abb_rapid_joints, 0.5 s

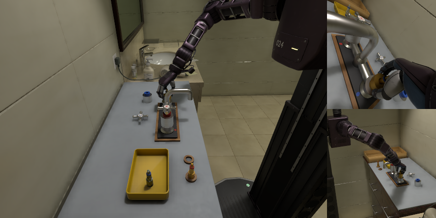R joints 78 71 -119 108 -145 23 -129, 438 -273 912, 0 0 -100, 92 39 0, 36, tips 12 15 105, 20 63 105, 5 63 105, -8 33 55, -18 33 50. Torso joints 783. Base. Camera 504 477 1321, -5 -84 -54, -100 8 -3
MoveAbsJ [77.5,70.8,-118.6,108.0,-144.7,22.6,-129.1], vmax, fine, tool0;
g_MoveTo 35.7;
Set_thumb [11.9,14.8,104.6];
Set_index [20.0,62.9,105.4];
Set_middle [5.5,63.2,105.2];
Set_ring [-8.5,33.3,55.1];
Set_little [-18.0,33.0,50.1];
Set_torso [782.5];
Set_base [0.0,0.0,0.0];

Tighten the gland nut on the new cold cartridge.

MoveAbsJ [62.1,63.5,-100.4,116.4,-158.9,70.0,-74.8], vmax, fine, tool0;
g_MoveTo 18.1;
Set_thumb [15.0,37.1,99.1];
Set_index [18.3,50.8,103.2];
Set_middle [5.0,52.8,102.2];
Set_ring [-8.5,33.4,51.9];
Set_little [-17.1,34.0,46.4];
